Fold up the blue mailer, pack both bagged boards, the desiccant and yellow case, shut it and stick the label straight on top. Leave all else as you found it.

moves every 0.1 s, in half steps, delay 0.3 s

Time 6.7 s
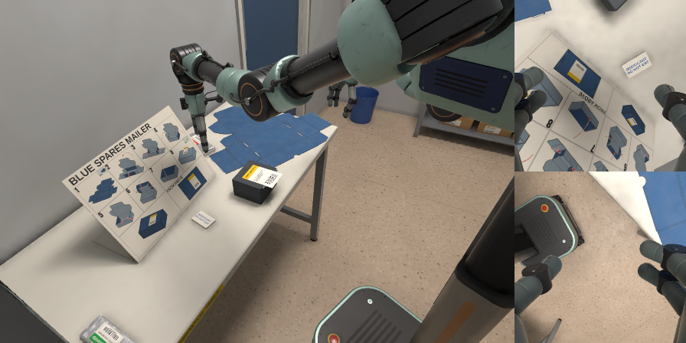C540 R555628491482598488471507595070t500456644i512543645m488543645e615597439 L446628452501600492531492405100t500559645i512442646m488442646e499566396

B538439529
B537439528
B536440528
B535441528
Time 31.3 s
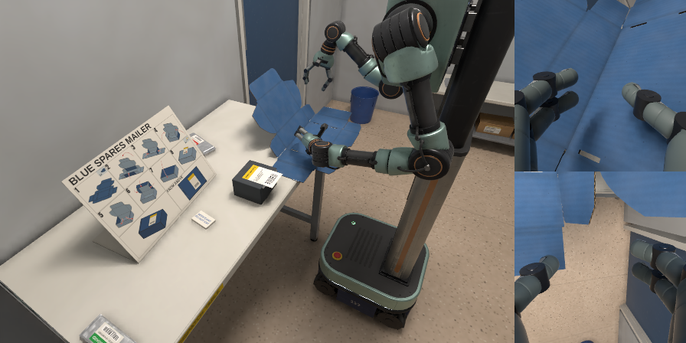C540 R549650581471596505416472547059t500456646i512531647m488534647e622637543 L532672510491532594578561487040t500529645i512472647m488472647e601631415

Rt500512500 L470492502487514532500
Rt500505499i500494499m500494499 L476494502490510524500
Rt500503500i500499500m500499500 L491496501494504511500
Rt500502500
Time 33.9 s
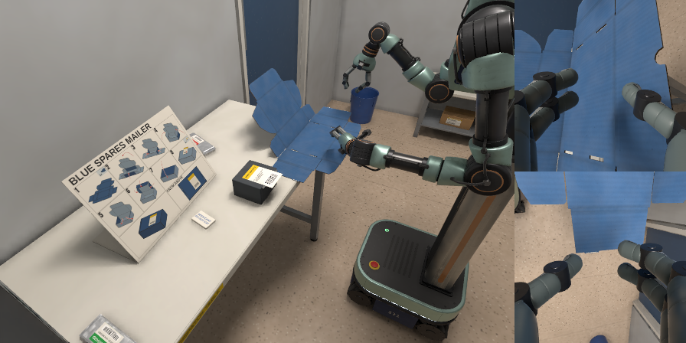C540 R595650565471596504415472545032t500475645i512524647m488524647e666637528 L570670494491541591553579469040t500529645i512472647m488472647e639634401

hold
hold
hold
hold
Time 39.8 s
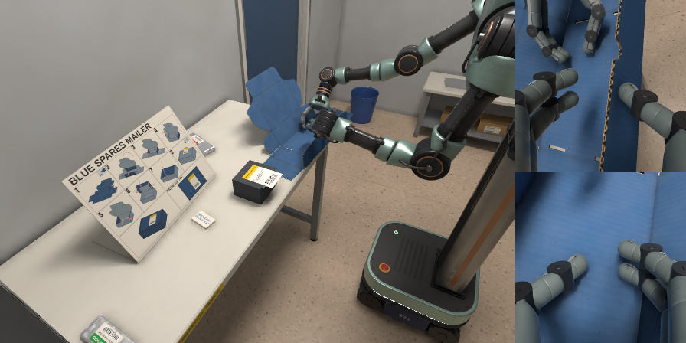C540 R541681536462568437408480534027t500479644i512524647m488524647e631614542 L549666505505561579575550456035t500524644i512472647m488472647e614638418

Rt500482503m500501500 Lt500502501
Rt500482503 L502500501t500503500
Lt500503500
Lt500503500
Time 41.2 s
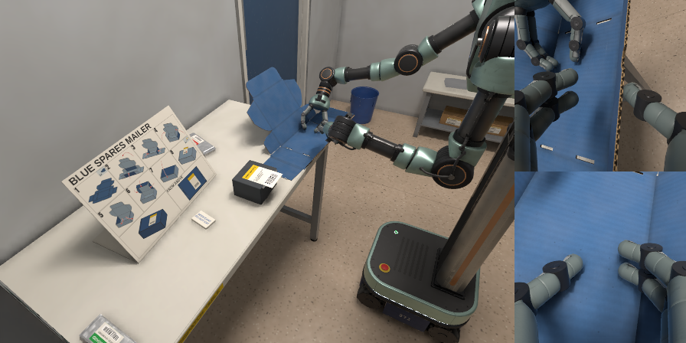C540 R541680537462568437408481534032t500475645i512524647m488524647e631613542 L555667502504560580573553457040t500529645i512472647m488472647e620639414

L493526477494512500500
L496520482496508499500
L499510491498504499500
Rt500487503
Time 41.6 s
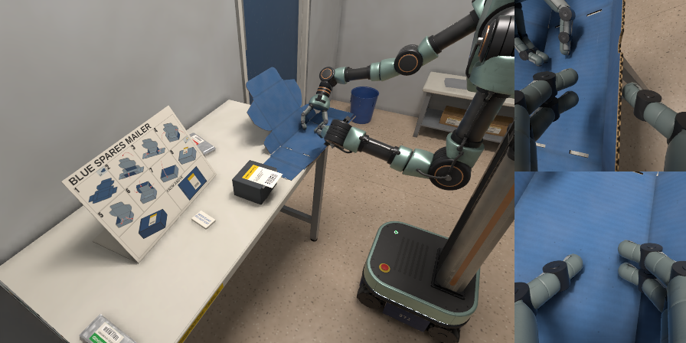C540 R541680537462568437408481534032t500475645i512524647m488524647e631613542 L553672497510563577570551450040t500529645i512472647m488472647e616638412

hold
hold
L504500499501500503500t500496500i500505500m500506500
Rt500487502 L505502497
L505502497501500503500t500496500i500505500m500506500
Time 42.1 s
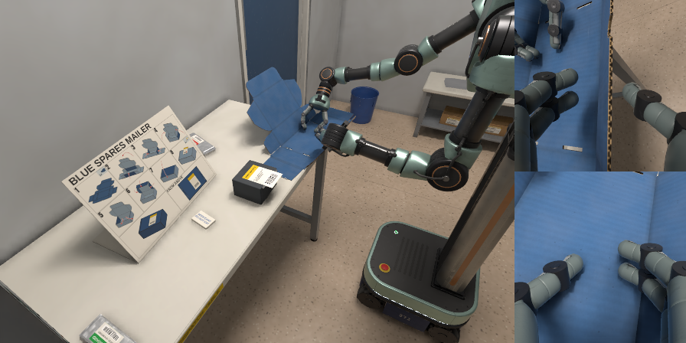C540 R541680537462568437408481534031t500476645i512524647m488524647e631613542 L553673497511563577570550449040t500529645i512472647m488472647e615638411

L503500499503500503500t500496500i500505500m500506500
L503500499503500505500t500496500i500505500m500506500
Rt500487503 L503500499503500505500t500496501i500505500m500506500
Lt500496501i500506500m500506500
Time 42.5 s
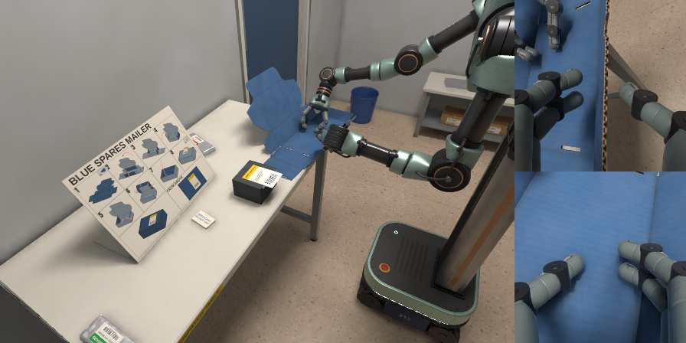C540 R541680537463568437408481534031t500476645i512524647m488524647e631613542 L554673496509562578569552450029t500524645i512478647m488479647e617638410

L503500499503500503500t500495500i500505500m500506500
Rt500488503 L503500499503500503500t500494500i500506500m500506500
L503500499503500503500t500494500i500506500m500506500
L502500501503500505500t500494500i500506500m500506500
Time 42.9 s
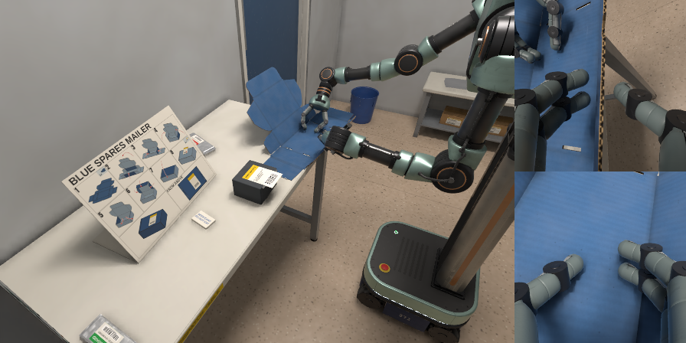C540 R541680537462568437408481534031t500476645i512524647m488524647e631613542 L554674496508561579567555451017t500519646i512484647m488486647e618638409

L499500502t500494500i500506500m500506500
Lt500494500i500506500
Lt500498499i500502499m500502499
Lt500491495i500506497m500508496
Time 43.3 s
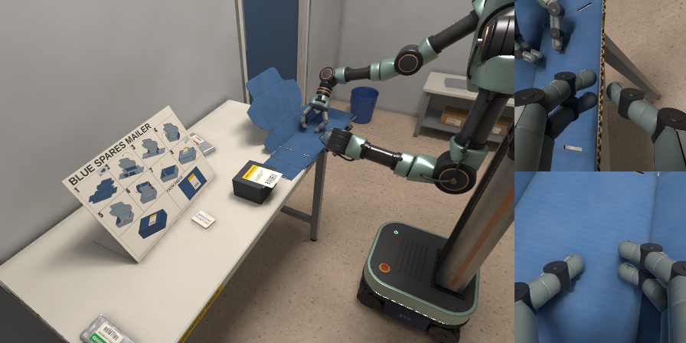C540 R541680536463568437408481534031t500476645i512524647m488524647e631613542 L554674496506560580566558452003t500512646i512491647m488493647e619638408

Lt500482490i500513493m500515492
Rt500483503i500504500m500504500 Lt500476486i500518491m500520489
R511510498t500473501i500513500m500512500 Li500517491
R511506498t500469501i500513500m500513500
R511504498t500471499
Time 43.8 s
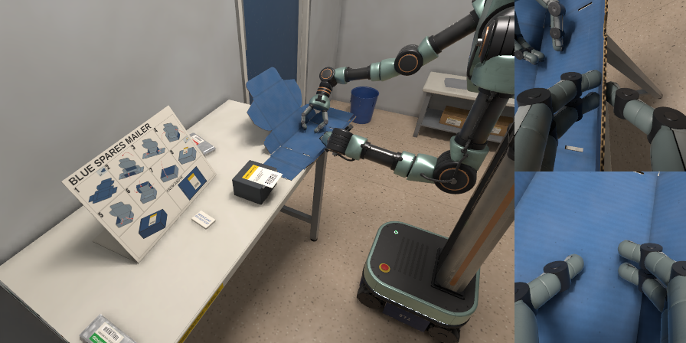C540 R541680537463568437408481534032t500476645i512525647m488525647e631613542 L554674496506560580566558452000t500509645i512495646m488495646e619638409

R510502497t500477499
R510500497 L507498498500498500500
R508496496t500491499 L513498498500494500500
R507492498t500498500 L515498499502494501500
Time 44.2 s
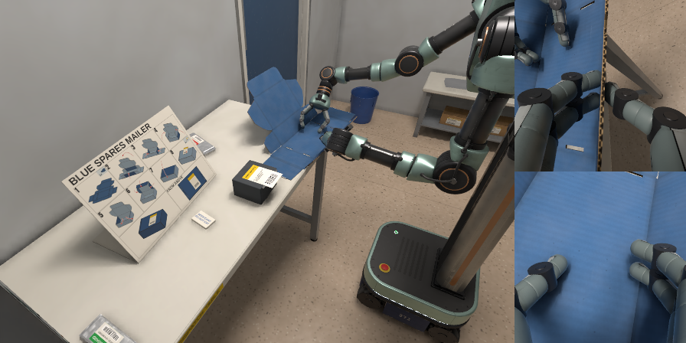C540 R542679537463568437408481534065t500454645i512537647m488537647e632615541 L554674496506560580566558452000t500509645i512495646m488495646e619638408

R507488498502500501500t500504501 L515498499502496501500
R514490496503502497500t500514501 L516498497500496500500
R521494494503504492500t500515501 L516498497500494500500
R523498495503506492500 L516500497500494500500
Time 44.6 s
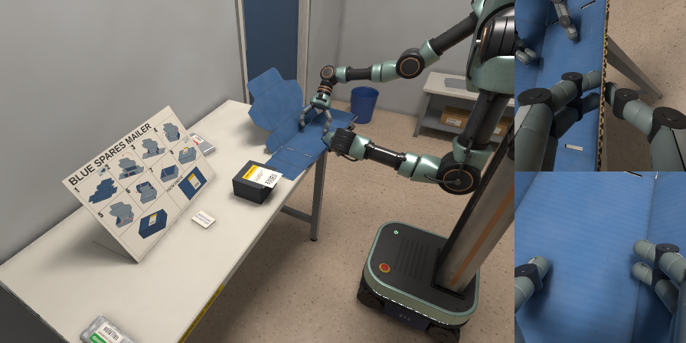C540 R542678536463569437408482534076t500444645i512537647m488538647e634617540 L556674496503559581567558454000t500509645i512495646m488495646e623638407

R525500496504506493500t500506500 L513498498500494500500
R527500494505506491500 L513498498
R525502494503504491500 L513500498500496500500
R514508496502502494500 L509500499
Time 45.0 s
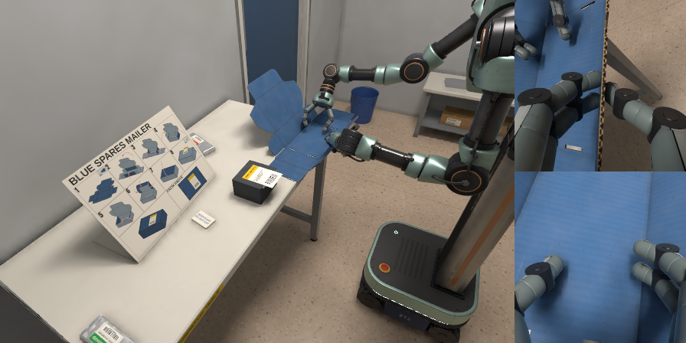C540 R547678536465572441408486537061t500460646i512537647m488538647e639622536 L559674495500559581569558458000t500509645i512495646m488495646e627638407

R505514497 L504498499
R503520499
R502518501
R504516501
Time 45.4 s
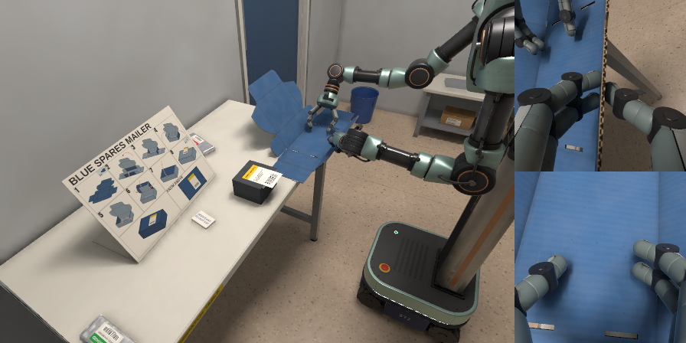C540 R550679535467575443409489539060t500461646i512537647m488538647e641624534 L561674495498559581570558459000t500509645i512495646m488495646e630638406

hold
hold
Lt500488494i500508496m500510495
Lt500499500i500501500m500501500
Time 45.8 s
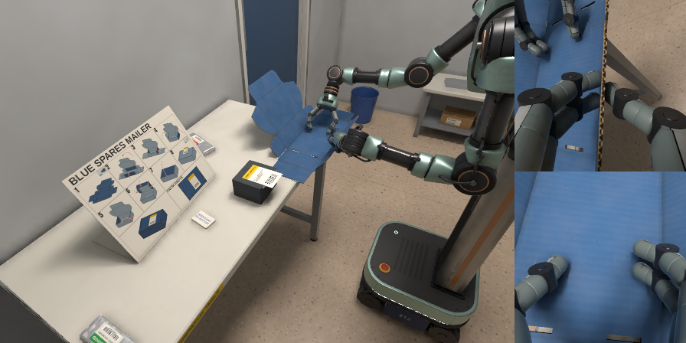C540 R550680534467574442408490539060t500461645i512537647m488538647e640623535 L561674495498559581570558459000t500509645i512495646m488495646e630638407

Lt500501500i500499500m500499500
Lt500502500i500498500m500497500
Lt500503499i500496499m500496499
R504516501 Lt500508500i500490500m500490500
Rm500501500 Lt500517500i500482500m500483500
Lt500523501i500477501m500477501
Lt500520500i500478501m500478500
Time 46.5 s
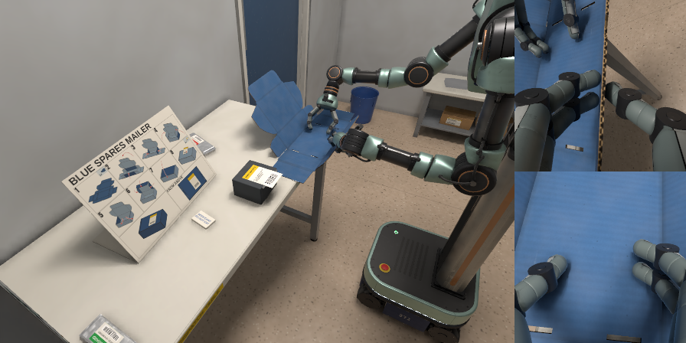C540 R550680535467574442408490539060t500460645i512537647m488538647e640623535 L561674495498559581570558459008t500514645i512489646m488489646e630638407

Rt500501501 Lt500511500
Lt500505500
hold
R504516501503502503500
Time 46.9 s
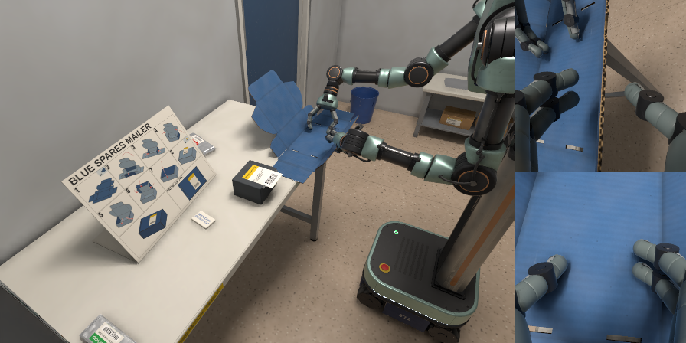C540 R550680534468574442408490539060t500460645i512537647m488538647e640623535 L561674495498559581570558459053t500536646i512467647m488467647e630638407

hold
hold
hold
hold
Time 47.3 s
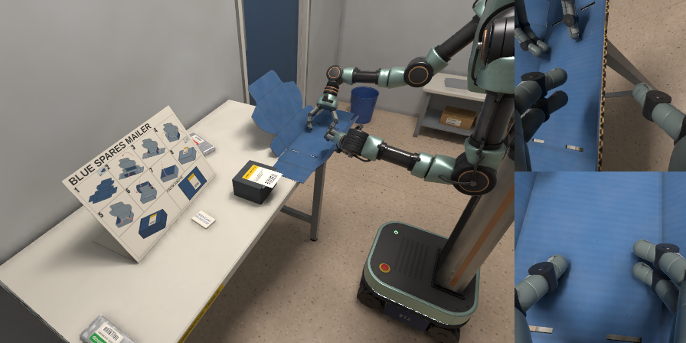C540 R550680535467574442409490539060t500461646i512537647m488538647e640623535 L561674495498559581570558459060t500539646i512462647m488462647e630638407

Rt500502500 L502498501
L507486492
L514466477
Rm500499500 L503456467494498500500
L477454463482496496500
L448460467475492494500
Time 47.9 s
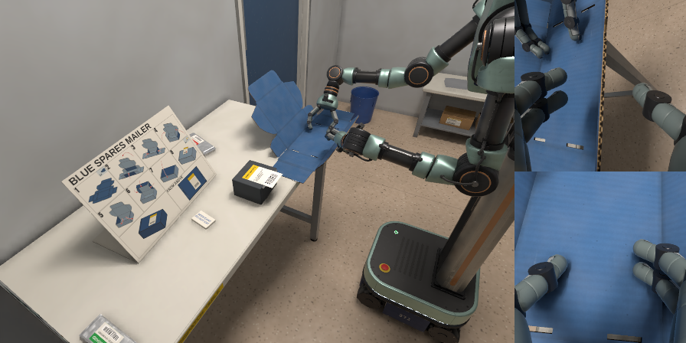C540 R550680535467574442409490539060t500461645i512537647m488538647e640623535 L563670493498559581570558459060t500539646i512462647m488462647e631637403

L427466473469492492500
L419472477465492490500
L417474478465490490500
Rt500502501 L417474478465490490500
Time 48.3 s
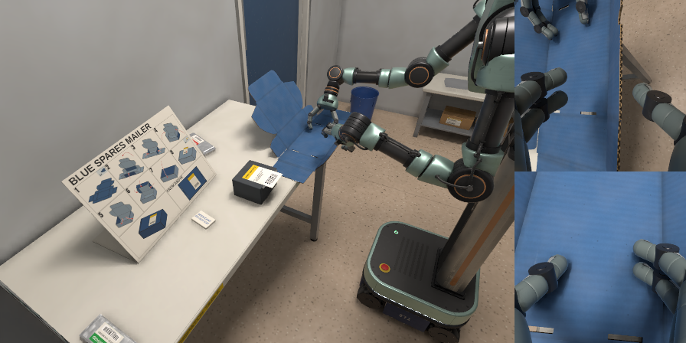C540 R550680535467574442409490539060t500461645i512537647m488538646e640623535 L550661484497575567575546452060t500539646i512462647m488462647e617636400

L419474479465490490500
L413478483467490493500
L405488493468492495500
L401504506475494500500
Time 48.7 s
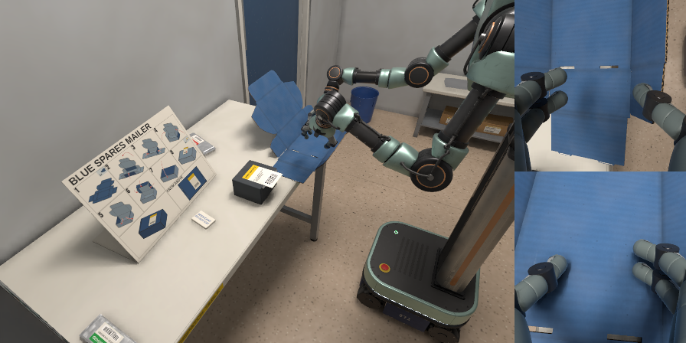C540 R550680535467574442409490539060t500461646i512537647m488538646e640623535 L532656479499589545581527449060t500539646i512462647m488462647e597633411

L402522522484494505500
Rm500500501 L409540531490496509500
L418556536495498509500
Rm500501500 L438568538501500504500
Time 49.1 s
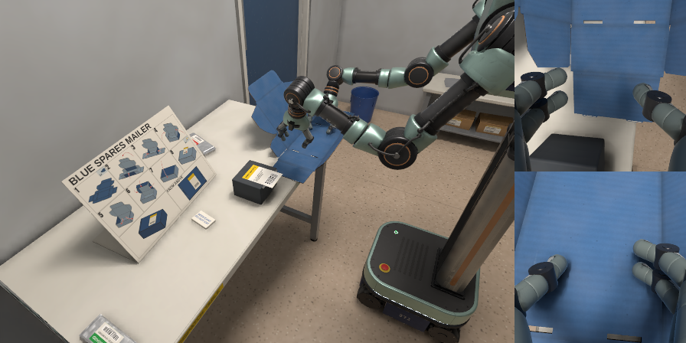C540 R550680535467574442409491539060t500460646i512537647m488538647e640623535 L510659481497595530584519449060t500539646i512462647m488462647e581625426

L459578541506502500500
L487566544514504496500
L517538550525506489500
Rt500503500 L545512534522504484500
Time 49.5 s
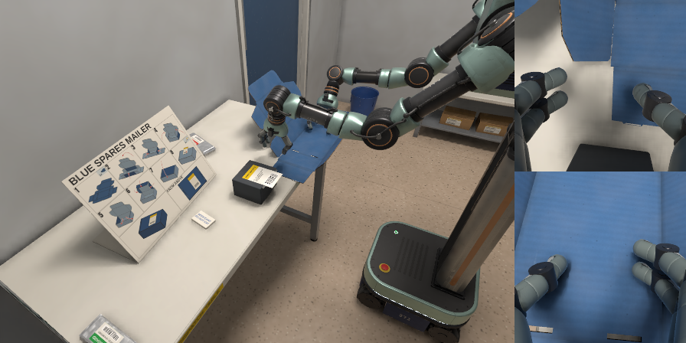C540 R550680535467574442409490540060t500461646i512537647m488538647e640623535 L499671488497595530583519448060t500539646i512462647m488462647e572616436

L565500501511502480500
L578498482503502480500
L585498480501502477500
L585500497505502479500
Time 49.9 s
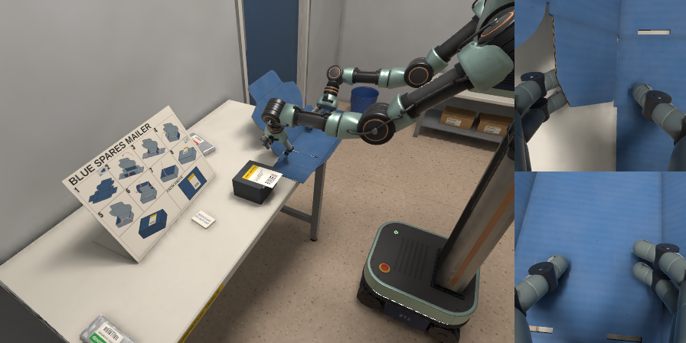C540 R550680535467574442409490539060t500461645i512537647m488538646e640623535 L509676494510590542584515448061t500539646i512461647m488462647e574618436

L579500523513502481500i500504499
L564504549518502483500
L540506569520502486500i500505499
L515508575517502489500
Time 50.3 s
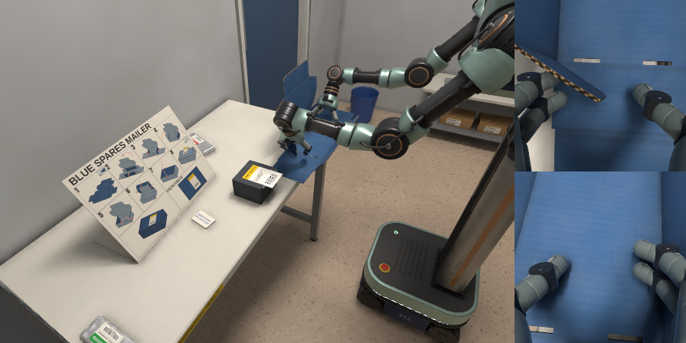C540 R550680535467574442409490539060t500461645i512537647m488538646e640623535 L525675494522586546585506448061t500539646i512459647m488462647e583626431

L492510567513502494500i500501501
Rt500502501 L492506523504502499500
L507490462492500504500i500499501
L507484416484498509500i500498500
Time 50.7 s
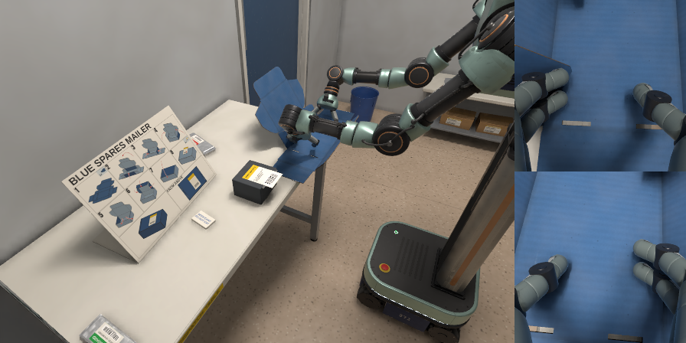C540 R550680535467574442409490539060t500461645i512537647m488538646e640623535 L530677509529578556585505448059t500539646i512464646m488462646e582623438

L493488403478498514500
Rt500502500 L478494410474498514500
L471496425471498516500
L474498434471500518500
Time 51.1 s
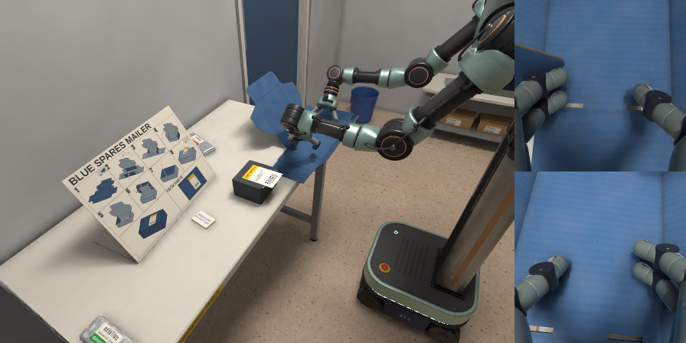C540 R550680535467574442409490539059t500462646i512537647m488538647e640623535 L529675492522586546585506448060t500539646i512462647m488462646e586628430

L479498432469500517500
L508498433475498513500
L548500438487498506500
L572502457500500500500
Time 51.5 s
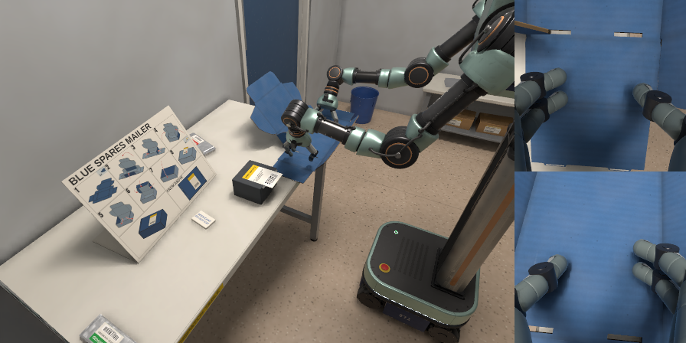C540 R550680535467574442409490539060t500461645i512537647m488538646e640623535 L524675476510596527585505448060t500539646i512462647m488462646e587629424

L573500485511502493500
L549500517517502489500
L517504544520502486500
L483504557519502487500
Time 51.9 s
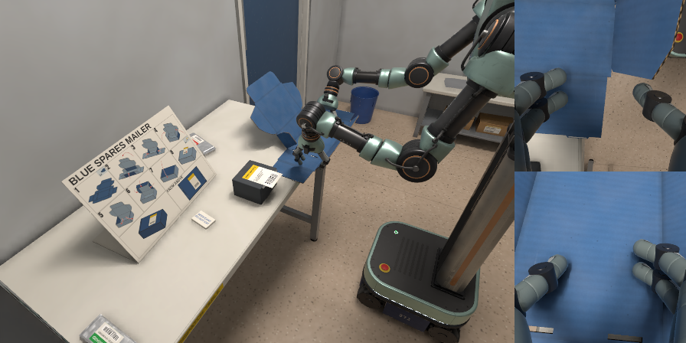C540 R550680535467574442409490539059t500461645i512537647m488538647e640623535 L538675469511595529585506448060t500539646i512462647m488462646e597634413

L456502561513500492500
Rt500501501 L449502563510500495500
L454500567510500495500
L474500571515500492500
